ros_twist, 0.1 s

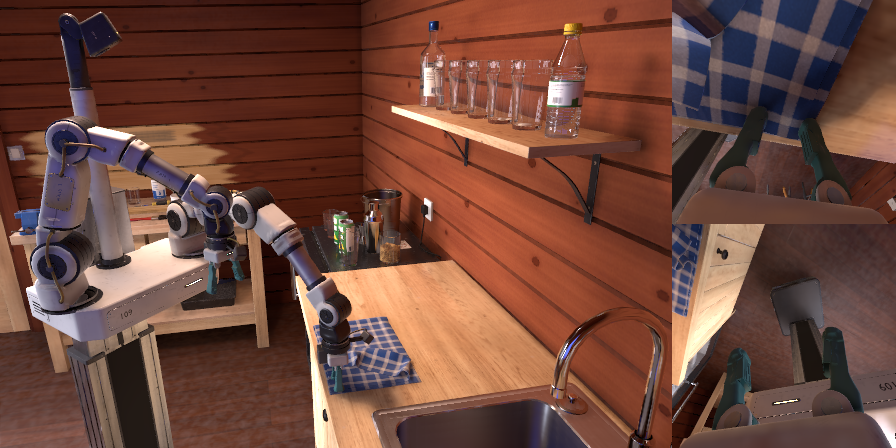R 336 42 1190, 0 0 -100, 0 -100 0, 72. L 557 168 928, 1 0 -100, 69 -72 1, 32. Camera 1156 -663 1678, -55 77 -32, 82 57 -3

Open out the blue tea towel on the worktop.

right_twist: {linear: {x: 0.000, y: 0.000, z: 0.000}, angular: {x: 0.00, y: 0.00, z: 0.00}}
right_gripper: {position: 0.072}
left_twist: {linear: {x: 0.003, y: -0.001, z: -0.006}, angular: {x: 0.01, y: 0.02, z: 0.00}}
left_gripper: {position: 0.022}
